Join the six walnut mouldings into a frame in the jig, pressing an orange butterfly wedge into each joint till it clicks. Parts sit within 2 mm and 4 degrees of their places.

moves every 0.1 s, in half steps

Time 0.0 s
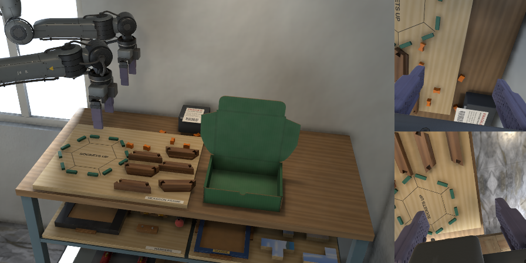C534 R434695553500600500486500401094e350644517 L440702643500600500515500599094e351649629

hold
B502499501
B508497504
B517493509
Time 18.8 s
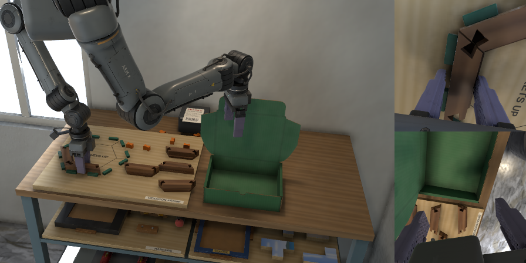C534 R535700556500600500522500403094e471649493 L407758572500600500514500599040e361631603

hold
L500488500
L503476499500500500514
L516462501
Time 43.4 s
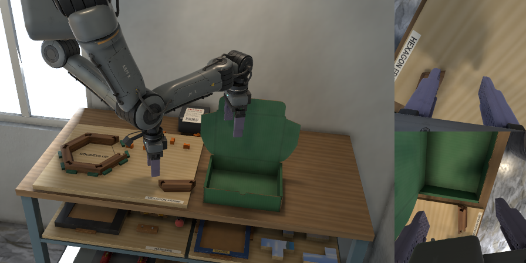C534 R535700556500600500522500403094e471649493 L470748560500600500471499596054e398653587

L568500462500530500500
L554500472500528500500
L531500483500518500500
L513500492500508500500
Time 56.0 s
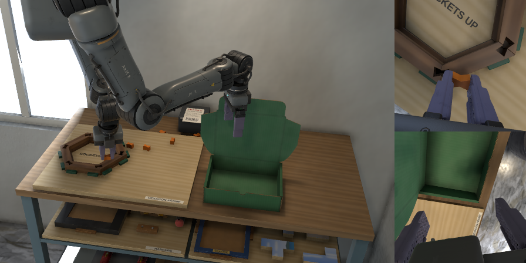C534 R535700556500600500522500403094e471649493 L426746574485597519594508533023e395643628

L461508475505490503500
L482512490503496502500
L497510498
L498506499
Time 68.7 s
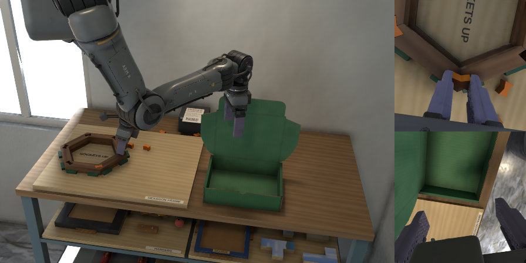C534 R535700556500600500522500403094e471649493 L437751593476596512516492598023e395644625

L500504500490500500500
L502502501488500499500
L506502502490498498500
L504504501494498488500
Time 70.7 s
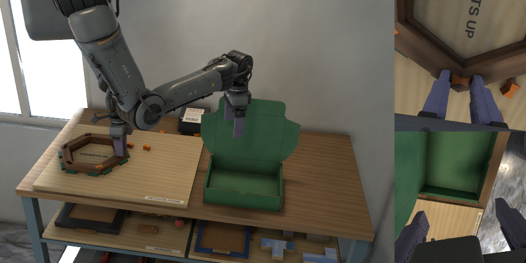C534 R535700556500600500522500403094e471649493 L437753593500600500515500599030e390635637

L500486500
L500496500
hold
L500502500
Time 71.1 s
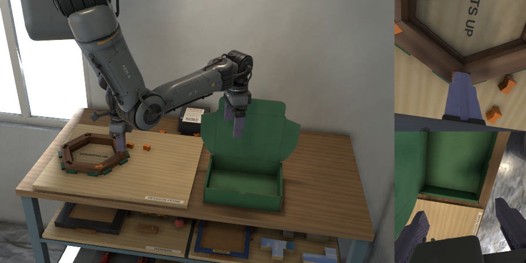C534 R535700556500600500522500403094e471649493 L437751593500600500515500599000e389634637

L500510500
L500518500
L500520500
L499520502
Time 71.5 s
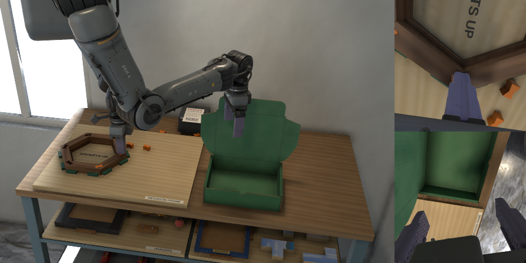C534 R535700556500600500522500403094e471649493 L437754593500600500515500599000e390635636

L500518500
L500524500
L500526500
L500528500
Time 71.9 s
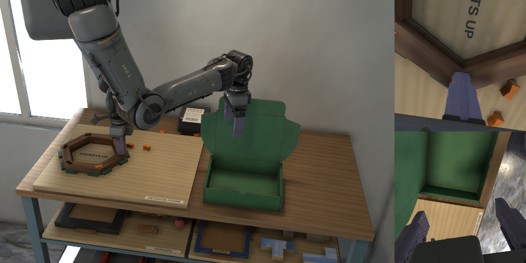C534 R535700556500600500522500403094e471649493 L437754593500600500515501599000e390636636

hold
hold
L500516500
L502502501500502500540
L513486509500508500500e510492517
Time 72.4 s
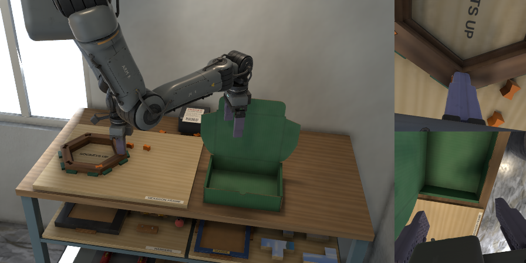C534 R535701556500600500522500402094e471649493 L437754593499600500515500599000e390636636

L528474519501514498500
L545478534501520498500
L555494540500522500500
L563500546499524502500
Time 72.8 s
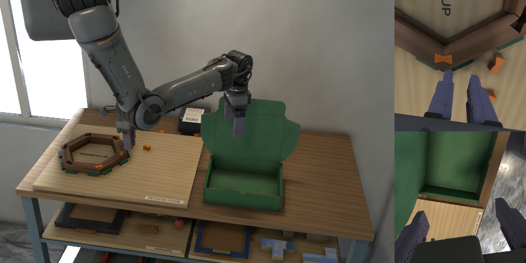C534 R535700556500600500522500403094e471649493 L446750600500600501529499596029e395635640

L561500545499524502500
L551500538500522500500
L540502530500520500500
L523502519500514500500
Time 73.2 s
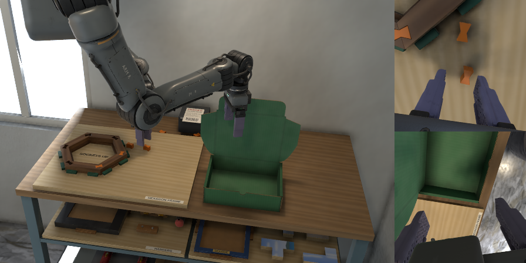C534 R535700556500600500522500403094e471649493 L458751608500600500545500589040e403636642

L511502508
L502502501500502500500
hold
hold
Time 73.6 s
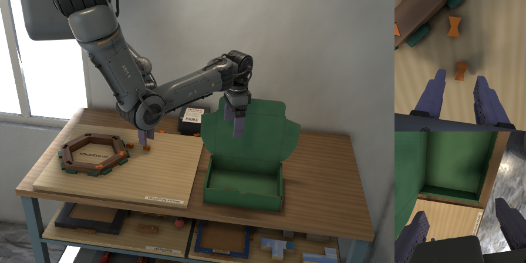C534 R535700556500600500522500403094e471649493 L459751609500600500548500588040e404636642

L500506500
L499514502
L499526502
L500532500500502500500
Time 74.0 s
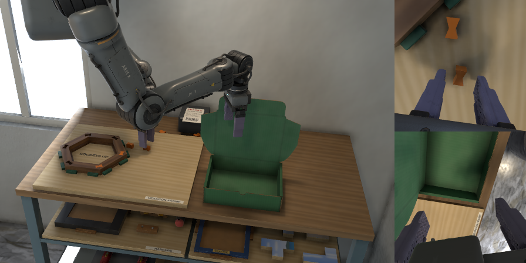C534 R535700556500600500522500403094e471649493 L459754610500600500548500588040e405637641

L501524498
L500514500500500500460
hold
L500504500
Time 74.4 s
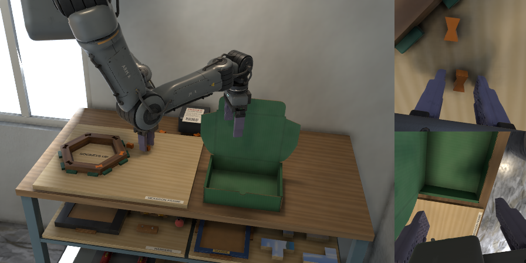C534 R535700556500600500522500403094e471649493 L459758610500600500548500588038e406638639

hold
hold
hold
hold
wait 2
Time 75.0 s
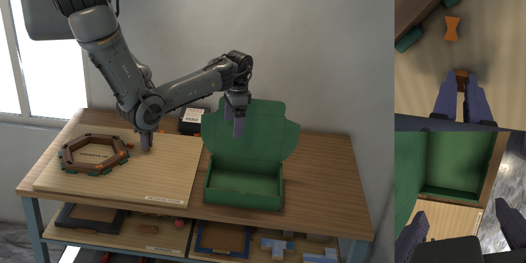C534 R535700556500600500522500403094e471649493 L459758610500600500548500588015e406639639

L498490499499500502500
L496476499495500504500
L485458504493502507500
L471446507490506510500
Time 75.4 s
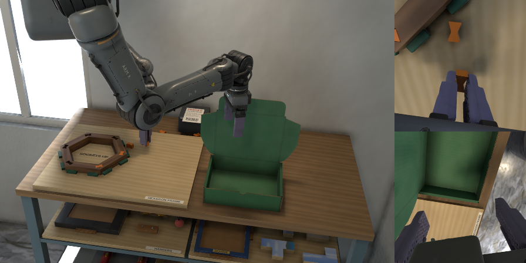C534 R535700556500600500522500403094e471649493 L457751610496600496549505587015e405636642

L445456516489510512500
L424476522491510513500
L411492526491512513500
L412498524490512510500
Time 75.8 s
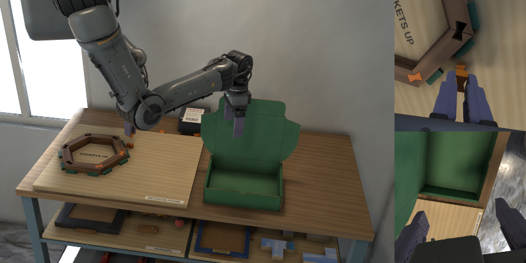C534 R535700556500600500522500403094e471649493 L440746615486598490555516582015e399629649

L421500523492512511500
L433502519492510511500
L460506511493506510500
L482510505495504507500
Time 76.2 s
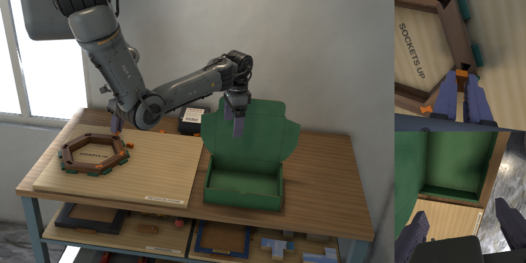C534 R535700556500600500522500403094e471649493 L428747618478596485559525577015e397624652

L496512499
L500508500
L500504500
hold
